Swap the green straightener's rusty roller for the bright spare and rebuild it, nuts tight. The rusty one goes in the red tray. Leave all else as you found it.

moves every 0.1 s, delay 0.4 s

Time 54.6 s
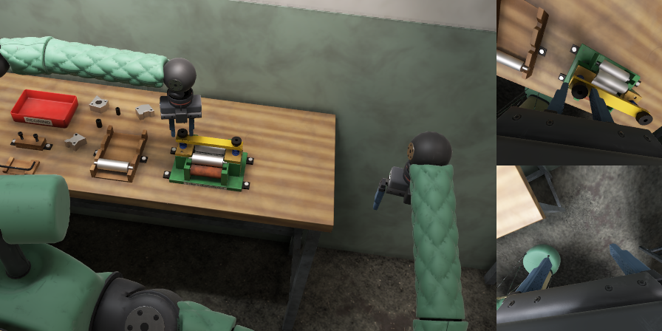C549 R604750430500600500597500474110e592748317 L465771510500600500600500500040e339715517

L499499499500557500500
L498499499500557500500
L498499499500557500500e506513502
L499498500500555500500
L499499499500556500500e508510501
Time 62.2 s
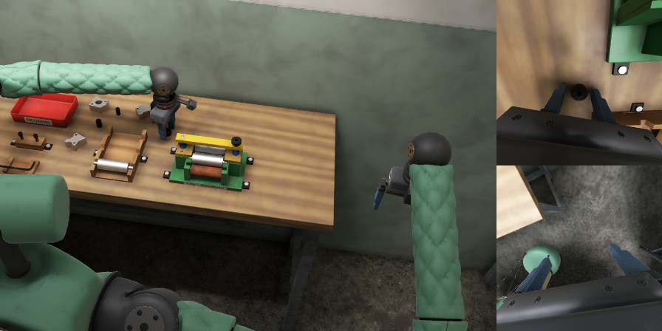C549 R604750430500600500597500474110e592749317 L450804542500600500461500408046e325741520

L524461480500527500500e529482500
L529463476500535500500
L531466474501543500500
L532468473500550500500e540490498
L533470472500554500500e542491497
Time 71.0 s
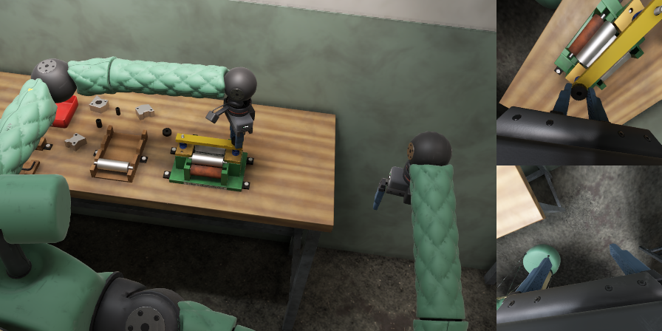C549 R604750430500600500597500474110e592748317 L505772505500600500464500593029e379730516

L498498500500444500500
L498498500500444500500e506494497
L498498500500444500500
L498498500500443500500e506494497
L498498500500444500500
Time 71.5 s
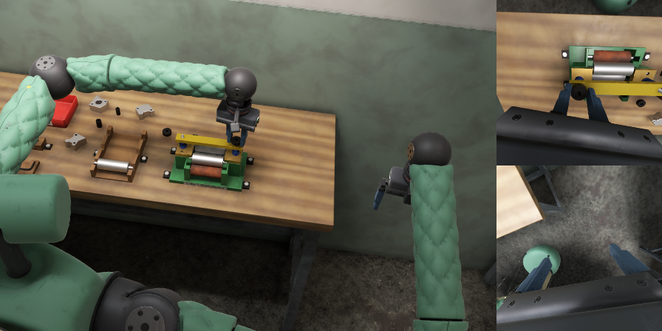C549 R604750430500600500597500474110e592748317 L505772505500600500403500523029e379727515

L498498500500445500500e505494497
L498498499500444500500
L498498499500443500500e505493497
L497498499500443500500
L497498499500443500500e506491496
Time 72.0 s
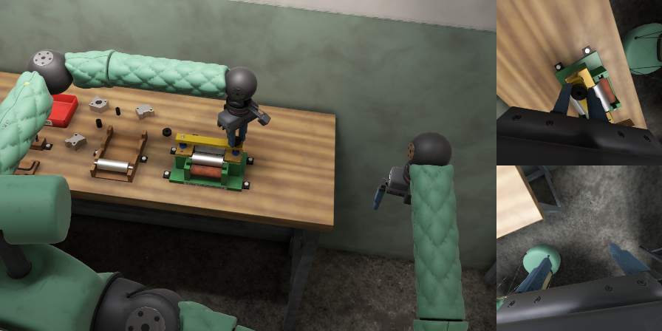C549 R604750430500600500597500474110e592749317 L505772505500600500432500427029e378722515

L497498499500444500500
L497498499500444500500e508490495
L497498499500444500500
L497498499500443500500e508490495
L498498498500445500500
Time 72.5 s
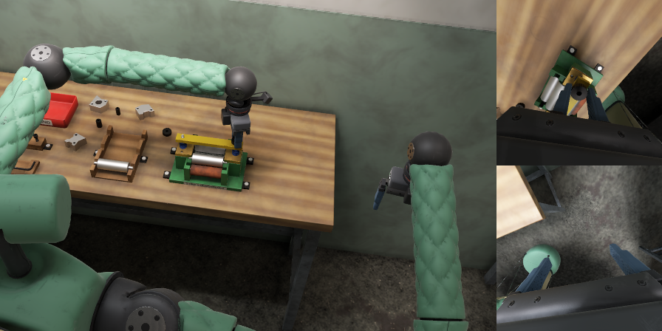C549 R604750430500600500597500474110e592749317 L505772505500600500530500404029e378716514

L498498498500445500500e508489494
L498498498500444500500
L498498498500444500500e508487493
L498498498499444500500
L498498498499446500511e509487492
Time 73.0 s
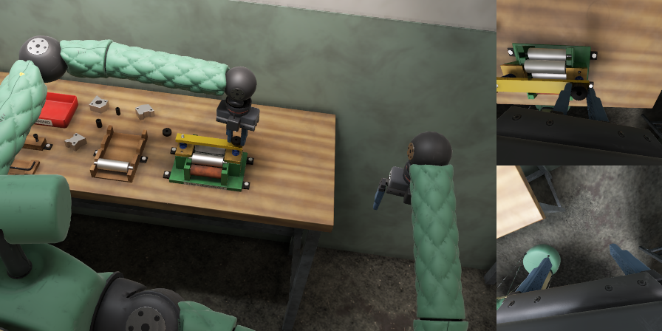C549 R604750430500600500597500474110e592749317 L505772505500600500598500479029e378709512

L498498499500463500500
L499498499500485500500
hold
L498498500500502500500
L498498499500519500500
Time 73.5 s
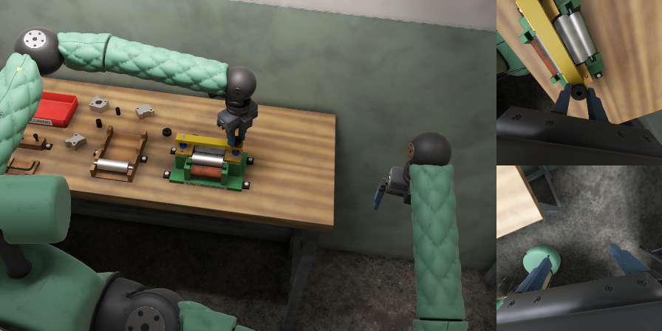C549 R604750430500600500597500474110e592749317 L505772505500600500568500573037e378700508

L499498499500541500500
L499499499500553500500e507520505
L498499499500557500500
L499498499500555500500
L499499499500555500500e507520504
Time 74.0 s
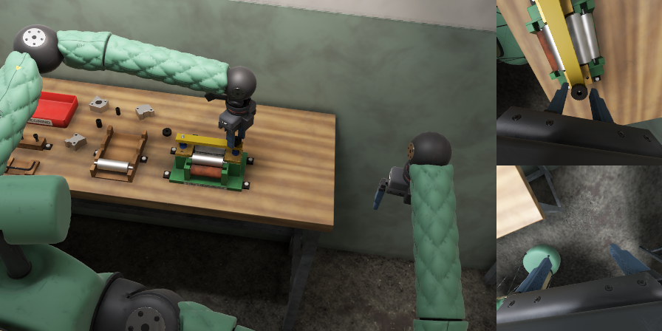C549 R604750430500600500597500474110e592749317 L505771505500600500567500575040e378700508

L499499500500557500500
L498499499500557500500e507516502
L498499499500556500500
L499498499500556500500
L499499500500557500500e507518502
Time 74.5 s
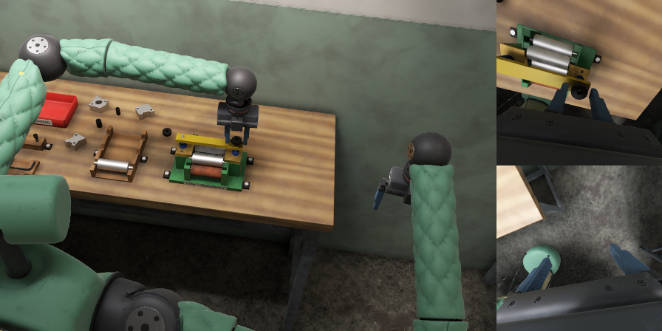C549 R604750430500600500597500474110e592749317 L505772505500600500598500483040e378709512

L499498500500555500500
L498498499500555500500e506514501
L499498499500556499500e507511500
L498499499500556500500
L498499499500556500500e508514500
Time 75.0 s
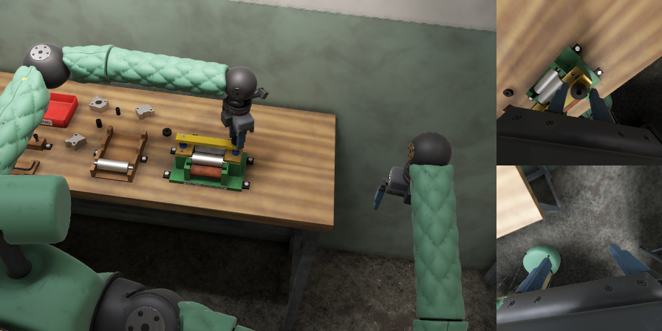C549 R604750430500600500597500474110e592749317 L505772505500600500533500405040e378717514

L499498499500555499500
L499498500500556499500e506511500
L498499499501556500500
L499498499501557500500
L499499499500556500500e508511499
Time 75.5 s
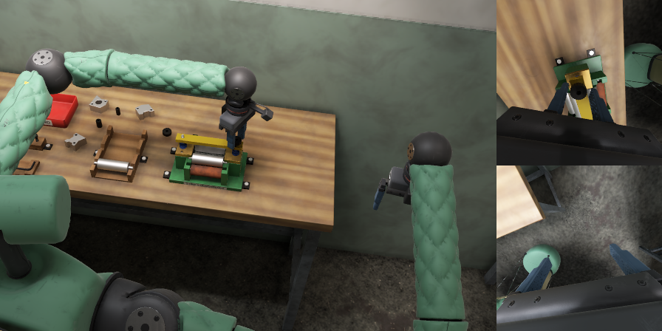C549 R604750430500600500597500474110e592749317 L505772505500600499435499424040e378722515

L499499500500556500500
L498498499500556500500e507509499
L498498499500557500500
L499498499500556500477e506509499
L499499499500541500500
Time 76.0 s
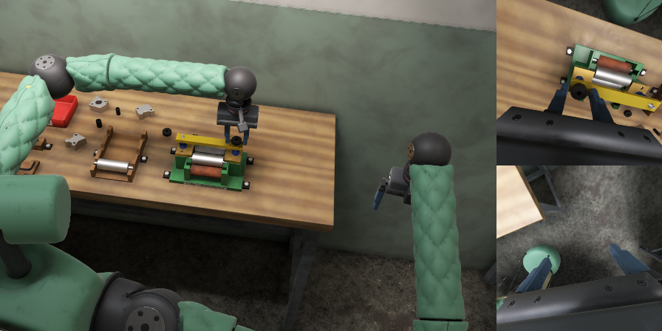C549 R604750430500600500597500474110e592749317 L505772505500600500402500520040e378727515

L499498499500519500500
hold
hold
L499499499500500499500
hold
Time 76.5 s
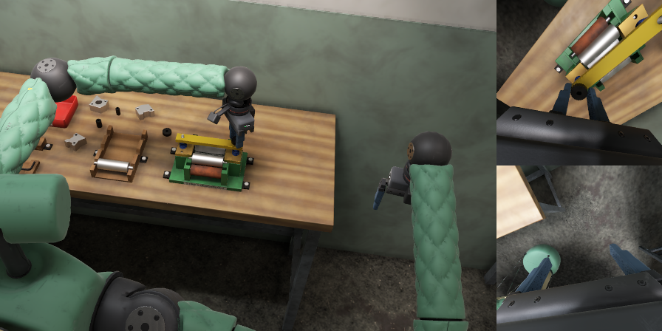C549 R604750430500600500597500474110e592748317 L505772505500600500460500592029e379730516

hold
L499499499500500500500
hold
L499499499500486500500
L499499499500463500500e507496497
L499499499500448500500
L499498499500443500500
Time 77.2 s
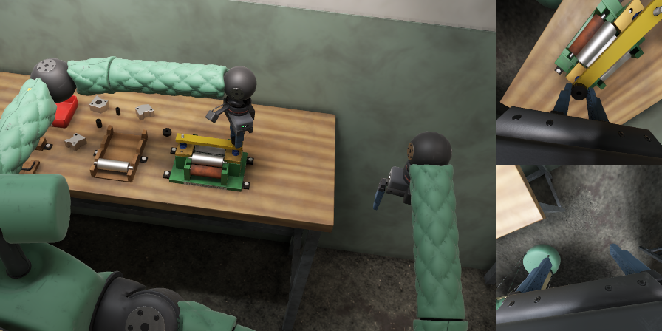C549 R604750430500600500597500474110e592748317 L505772505500600500464500593028e379730516

L498498500500444500500e505496498
L498498500500445500500
L498498500500445500500e507494497
L498498500500444500500
L498498500500443500500e506494497
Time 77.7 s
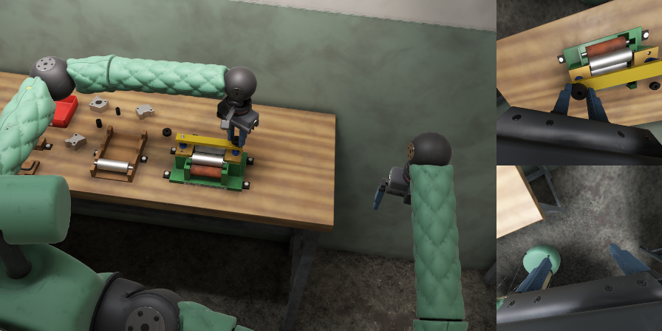C549 R604750430500600500597500474110e592749317 L505772505500600500413500550028e379728516

L498498500500444500500
L498499500500444500500e506493497
L498499499500443500500
L498499499500443501500e507492496
L497498499500444501500
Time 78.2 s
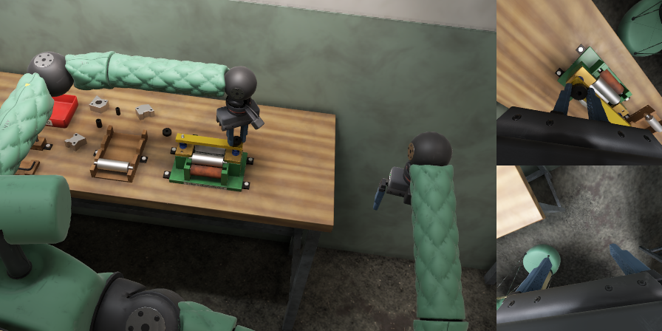C549 R604750430500600500597500474110e592749317 L505771505500600500413500450028e378724515

L497498499500444500500e507492496
L497498499500443500500
L497498499500443500500e507492496
L497498499500444500500
L497498499500444500500e508490495
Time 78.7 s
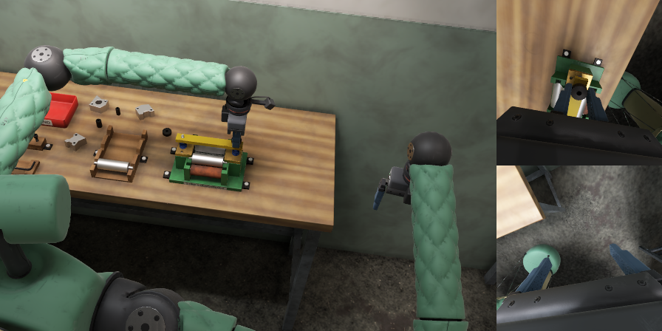C549 R604750430500600500597500474110e592749317 L505771505500600500500500400028e378718514

L498498499499445500500
L498498498499444500500e508488494
L498498498500444500500
L498498498500443500500e508487493
L498498498500443500500
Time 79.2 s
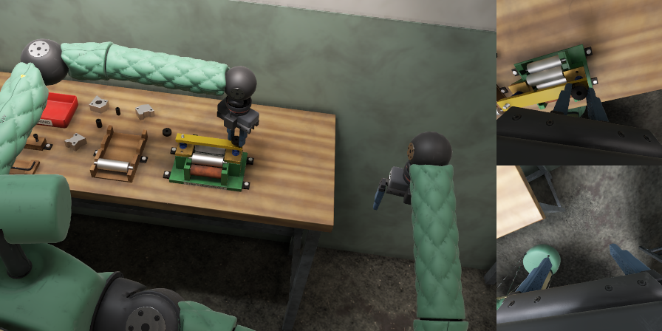C549 R604750430500600500597500474110e592749317 L505771505501600500587500450028e377712513

L498498499500443500500e508488493
L498498499500454500512
L498498499500476500500
hold
hold
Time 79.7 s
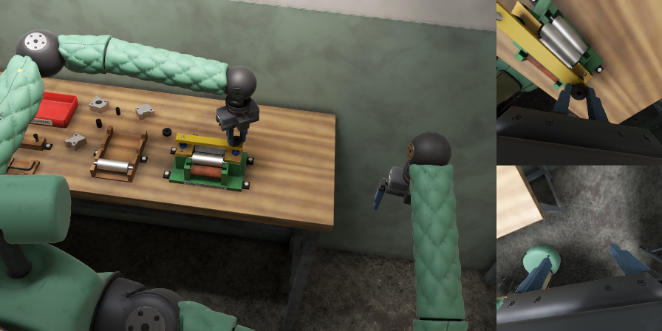C549 R604750430500600500597500474110e592749317 L505771505500600500586500551028e378703510

hold
L499499499
L499499499500511500500e508505499
L499499499500533500500
L499498499500549500500
